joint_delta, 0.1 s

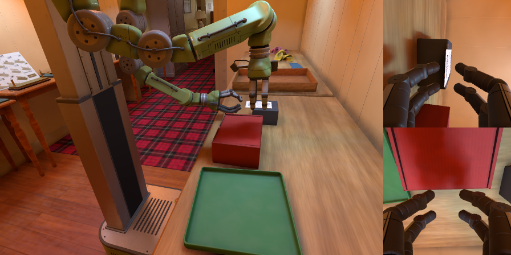R joints -22 16 41 49 132 129 67, 571 -2 189, 7 0 -100, 3 100 0, 36, tips 19 -26 147, 18 27 147, -18 26 147, -18 -26 147. L joints 0 -23 -2 88 26 25 145, 478 247 84, 97 20 -14, 13 3 99, 23, tips 18 19 146, 18 -19 147, -18 -19 147, -18 19 146. Torso joints 805. Base. Camera 570 -697 466, -30 83 -47, 95 30 -8

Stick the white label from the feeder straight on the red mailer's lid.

R500500500500500499500501i500500500m500500500r500500500 L506522500481496496503501t500500500i500500500m500500500r500500500 B500500500
